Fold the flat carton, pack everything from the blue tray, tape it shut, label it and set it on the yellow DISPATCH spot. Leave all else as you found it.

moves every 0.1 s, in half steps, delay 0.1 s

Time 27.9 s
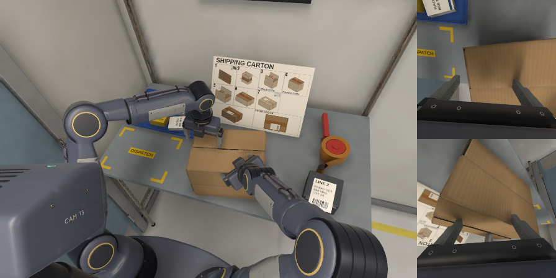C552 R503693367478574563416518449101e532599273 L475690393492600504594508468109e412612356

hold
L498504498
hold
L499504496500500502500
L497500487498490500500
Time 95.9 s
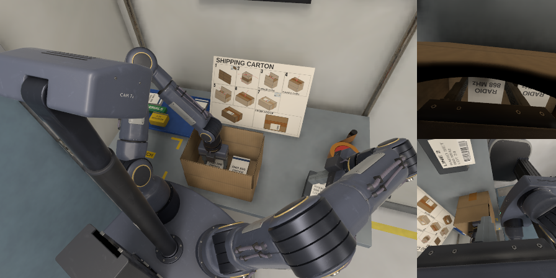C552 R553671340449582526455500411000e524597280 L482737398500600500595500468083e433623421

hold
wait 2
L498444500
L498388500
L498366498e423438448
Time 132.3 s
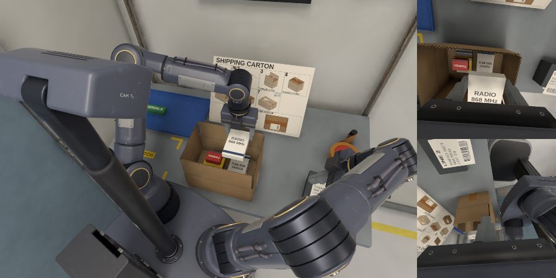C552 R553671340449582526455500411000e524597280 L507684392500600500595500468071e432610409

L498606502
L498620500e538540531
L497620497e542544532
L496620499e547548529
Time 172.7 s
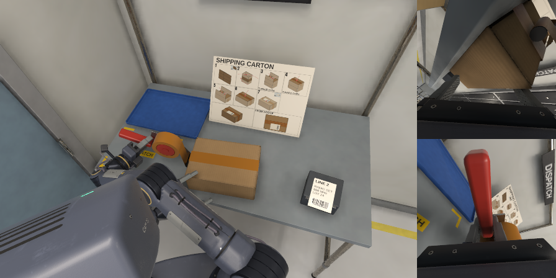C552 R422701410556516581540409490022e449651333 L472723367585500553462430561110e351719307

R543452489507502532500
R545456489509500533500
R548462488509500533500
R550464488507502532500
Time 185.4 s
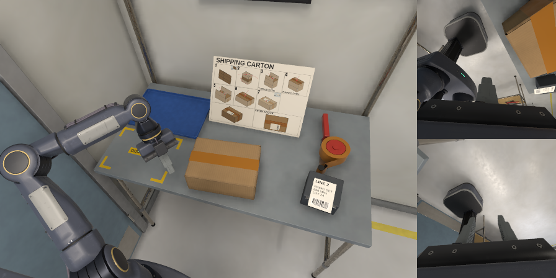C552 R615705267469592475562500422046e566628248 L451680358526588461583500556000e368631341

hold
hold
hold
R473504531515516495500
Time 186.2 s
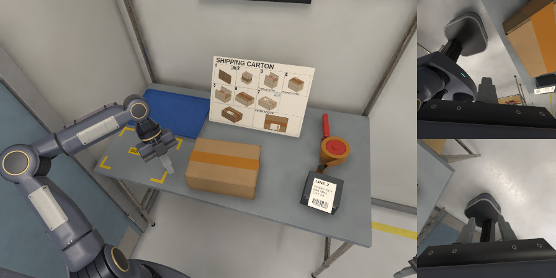C552 R605708280472596502543514411042e561620243 L451680358526588461583500556000e367631341

R440508577539540490500
R442508575537540490500
R442508577537540492496
R442506577539540492500
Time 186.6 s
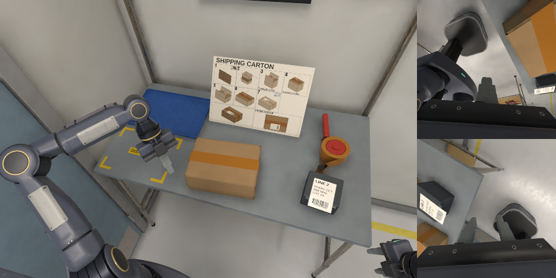C552 R592710297484592534518537409037e553612236 L451680358526588461583500556000e367631341

R442506577539540490500
R445506572537540490500
R448504570537540492496
R455506558530534492500
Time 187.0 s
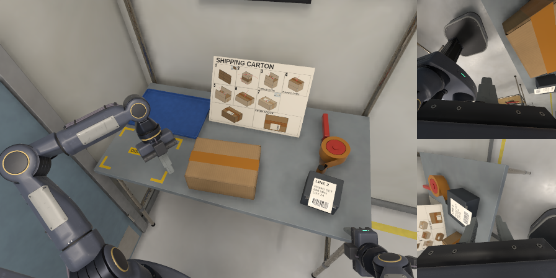C552 R580712314504579561495561421033e549609232 L450680358526588461583500556000e368631341

R462506545524528493500
R462504545524528493500e574578469
R457502554530532492500e585602496
R454500562535534491500
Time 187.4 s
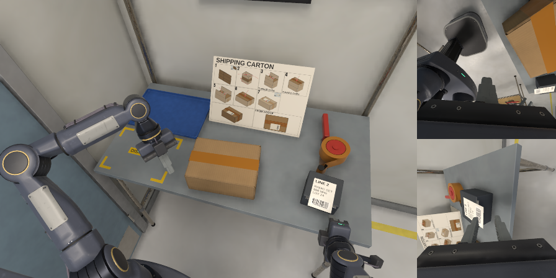C552 R572713325523566572482575437033e561620225 L451680358526588461583500556000e367631341

R471496539524524495497
R489496512509510498497
R498498498502502498497
hold
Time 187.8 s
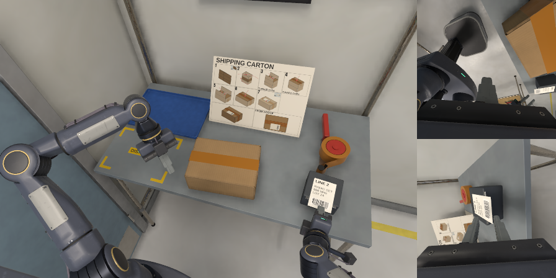C552 R566713332536555576476584451030e572635230 L451680358526588461583500556000e368631341

hold
hold
R507518514
R515536526
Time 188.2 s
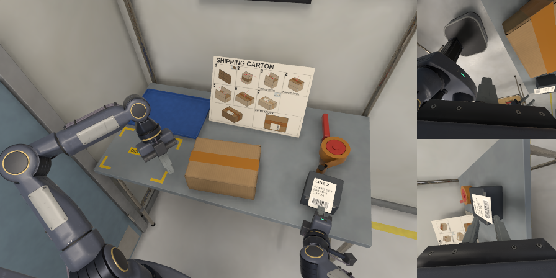C552 R567713333536554576477584451030e572636230 L451680358526588461583500556000e367631341

R516538530
R514526528500498500500
R513514525
R511506523500500500470
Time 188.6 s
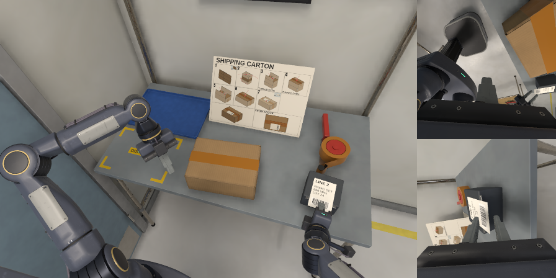C552 R570721339535555576477584450030e576644235 L451680358526588461583500556000e367631341

R507492514
R501484504
hold
hold
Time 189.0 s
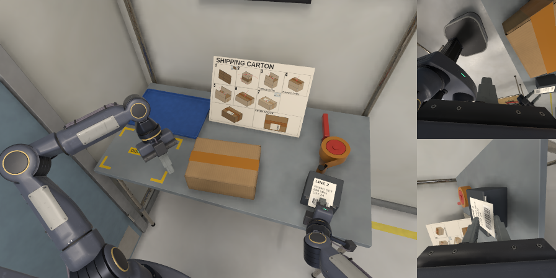C552 R572719342535555576477584450023e576644238 L451680358526588461583500556000e367631341

R498498498
R499494496
R491482484
R486456470
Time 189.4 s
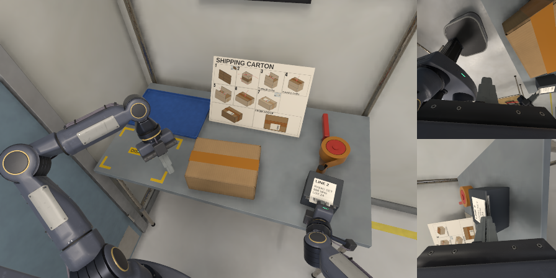C552 R572718343535554576477584451000e576643238 L451680358526588461583500556000e367631341

R484424462e459422462
R481406467500498500500 L501502504500498500500
R465408482500486500500 L517524543500486500500
R449416499500474500500 L533546585500474500500e531534546
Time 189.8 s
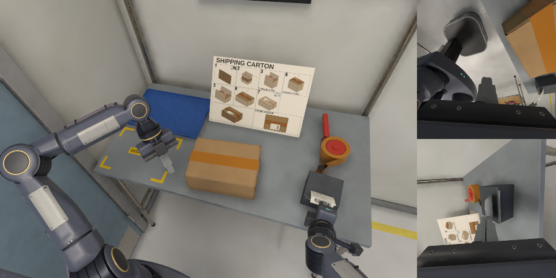C552 R568702335534554577478584450000e567627230 L451681359527588462582500558000e368631341

R436442521500460500500 L539558603500470500500e537548555
R425466541500450500500 L540560607500468500500e541550554
R424484549500448500500 L543558604502468500500e543546546
R422490548500446500500 L543560604502468500500e549548546
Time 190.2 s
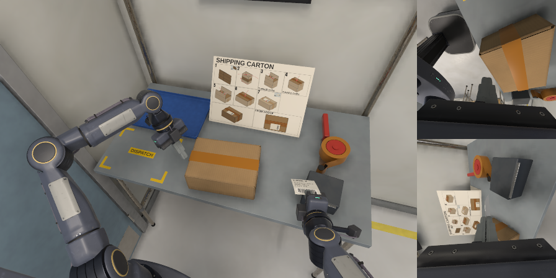C552 R553691342509555583494584446000e557615227 L460693382535588468567501575000e375640352

R420494548500444500500 L540558605502468498500e554548543
R422494548500444500500 L536554598502470498500e555546537
R422494546500446500500 L522534558502482500500e538530523
R421496544500446502500
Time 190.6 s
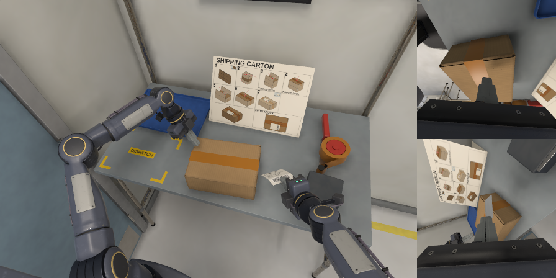C552 R536690353475555580517584448000e557615238 L468706403541588476549501587000e387650361

R421498542502444502500 L500498500
R424500541502444500500
R425502541500446500500
R425502541500446500500
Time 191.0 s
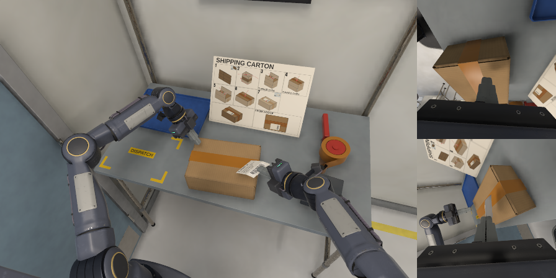C552 R519690363444554563536584459000e559621254 L468706404541588477548500588000e389651362

R424504541500446500500
R426506539500446500500
R428504537500446500500
R433502534502450500500
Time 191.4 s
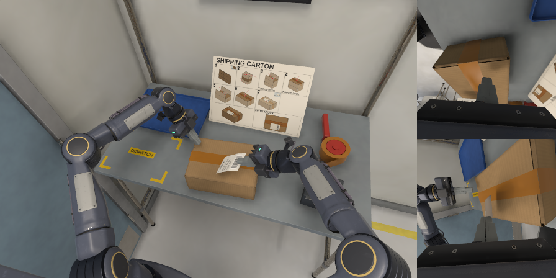C552 R503691372424555535550584477000e556631275 L468706404541588477548500588000e389651362

R457502519502468500500
hold
R501496496
L501496496
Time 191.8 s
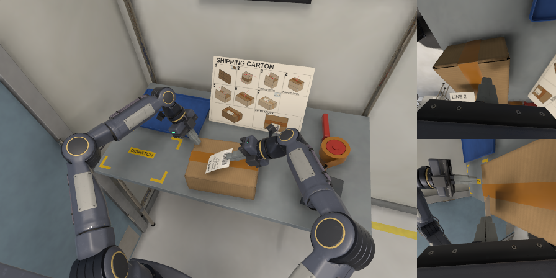C552 R496692376419555520553584487000e550639288 L468706404541588477548500588000e388651362

hold
hold
L501498496
R502498498
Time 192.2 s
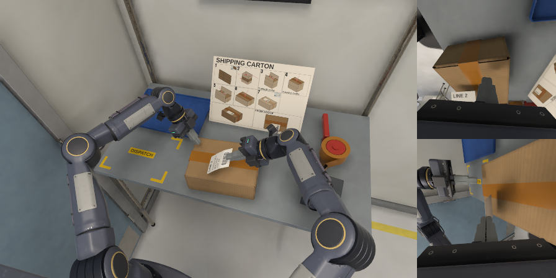C552 R496692376419555520553584487000e550639288 L468706404541588477548500588000e388651362

hold
hold
hold
R490516498 L501514496
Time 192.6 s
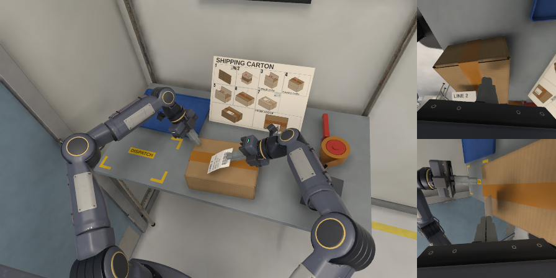C552 R496691376419555520553584487000e550639289 L468706404541588477548500588000e388651362

R480532500 L501532496
R484534499 L500540498
R498526498500500500500 L500536498
R511528494 L501520496
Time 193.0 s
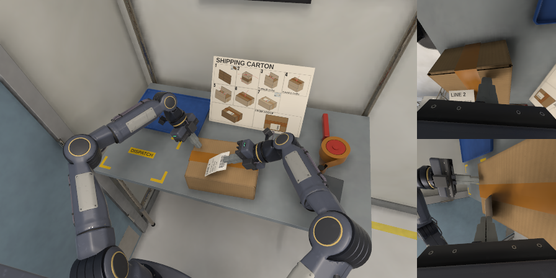C552 R493697377419555520553584487000e550642290 L468713404541588477548500588000e388654362

R520532492 L501506496
R524540493
R520542494
R513538495
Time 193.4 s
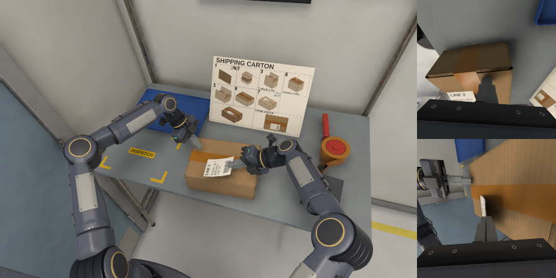C552 R497706376419555520553584487000e552646290 L468713404541588477548500588000e388654363

R509528496500500500514
R505516497500500500510
hold
hold
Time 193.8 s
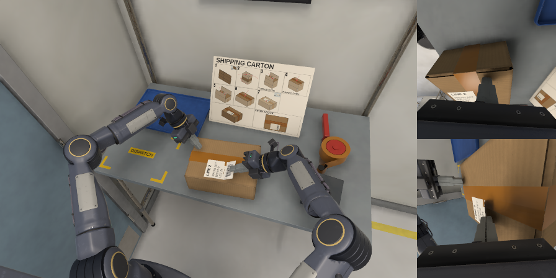C552 R498711375418554520553584487001e553650291 L468713404541588477548500588000e388654363

hold
hold
R505496497
R524492491498500498500
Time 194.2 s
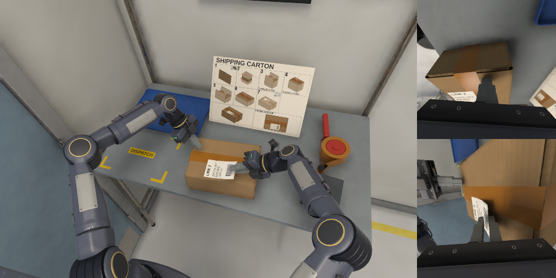C552 R499711375418554520553584487010e553650291 L468713404541588477548500588000e388654363

R537486490499500494500
R502472498496500479503
R453464508490500463496
R418474517491500459500
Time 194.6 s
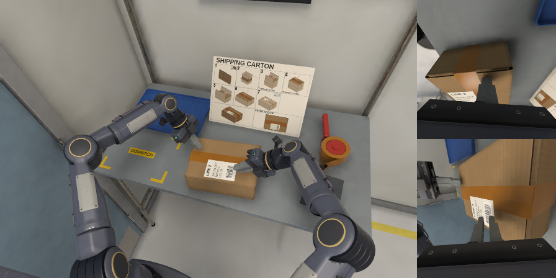C552 R501707375425563518561577485010e552645290 L468713404541588477548500588000e388654363

R407502521494500464490
R412528520493500474500
R423538516496500483500
R455532509498500489500
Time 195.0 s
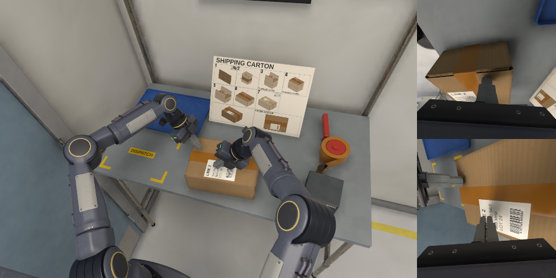C552 R482709379442580514578560481000e534635298 L468713404541588477548500588000e388654363

R494518499
R533508489
R559502482
R574502479
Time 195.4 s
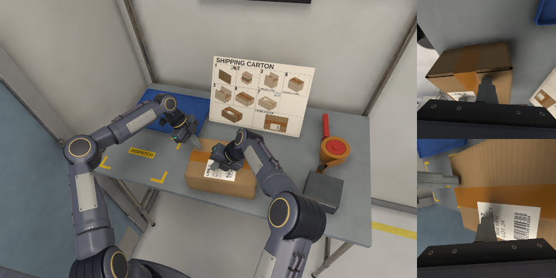C552 R482713379444582513580557481000e530636300 L468713404541588477548500588000e388654363

R576502480
R576502480
R568502480
R546502488
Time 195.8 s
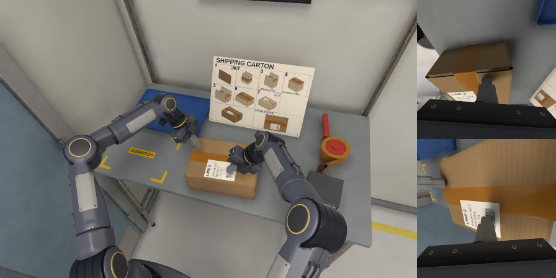C552 R497713376444582514579558481000e538636296 L468713404541588477548500588000e388654363

R520502494
hold
hold
R535486491497506503514 L498466489504504499514e493488494
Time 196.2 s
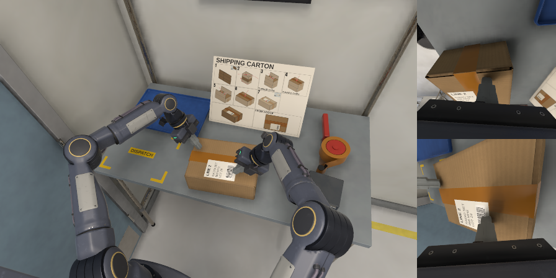C552 R501713375444582513580557481000e541636294 L468713404541588477548500588000e388654363

R566472488492516507527 L494428480509510496510e481468484
R568474490484532515500 L488418463517520487500e457460472
R549488501476546523540 L477438448525528481519e434468463
R542500505473554529540 L472452443527534477500e425478457
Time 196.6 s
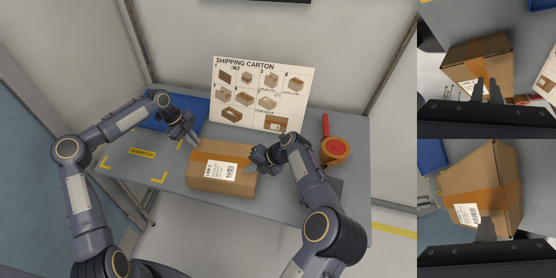C552 R513709373440578516570561462002e545635290 L466701399545587481557489582013e383649359

R543502507471556528540 L474456441529536478517e430486456
R545502508474554527540 L476456441529534478500e434494457
R547502508474554527540 L476456440529534478508e436500455
R548500506473554529537 L475454437529536478500e438506454
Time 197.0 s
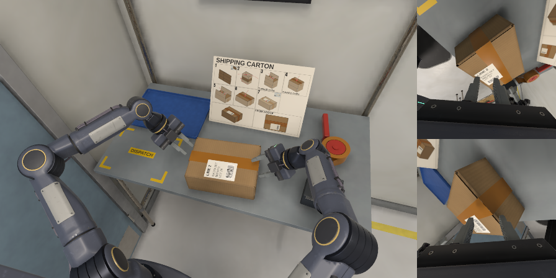C552 R522710376433569527533560427060e550639288 L460691386555583488571462559034e367645349

R548500506473554529540 L474456439527536479509e442514457
R549502509472554527529 L474456439527534479500e445524459
R543502507474548523500 L476456440527534477508
R528500504484532515500 L475456437527536477500
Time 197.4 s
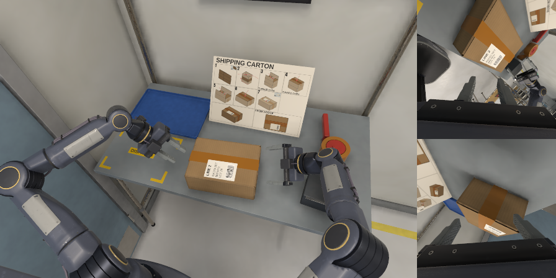C552 R533710378433563540488545411110e555640285 L455682373565575490575440529051e353647338

R508498500 L474456439527534479509
L473456437529534478500
L476458441527532479500e468556477
L485474464515522487500
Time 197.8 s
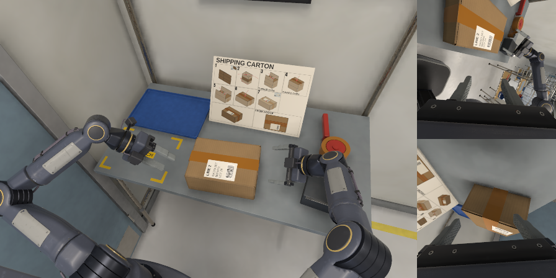C552 R535710378434562544479540411110e556640284 L449673360574567488567426495061e343655329

R500498498 L495490485
hold
hold
R490544498
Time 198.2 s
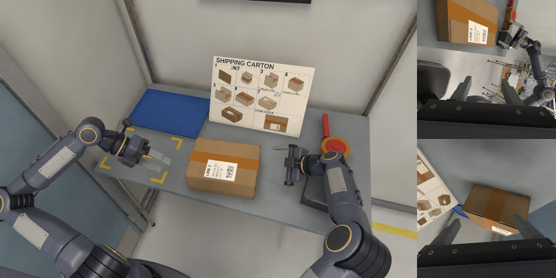C552 R535710378434562544479541411110e556641284 L448670358575564486563423488061e341660328

R477586501500500502500
R466584505
R457560507
R449528507502502498500
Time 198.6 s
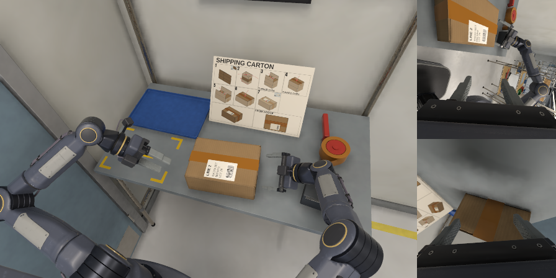C552 R530725380434561543478540411110e556648287 L448670358575564485563423488061e341660328

R439510505500504500500
R433498506500508500500
R420498509500508500500
R413496512500508500500
